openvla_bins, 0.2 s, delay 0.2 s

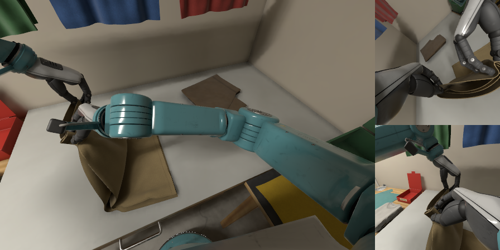R -275 33 369, -68 64 37, -40 -73 55, 6, tips 15 44 124, 22 64 125, 4 65 125. L -325 -63 447, -14 68 72, -79 36 -49, 0, tips 17 -49 123, 22 -63 125, 5 -53 125. Base. Head -12 50. Camera 1369, 0 -64 -77

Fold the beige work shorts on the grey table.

125 128 126 128 128 128 0 128 128 128 128 128 128 128 128 128 125 128 126 128 129 127 1 128 128 128 128 128 128 128 128 128 128 128 128 128 128
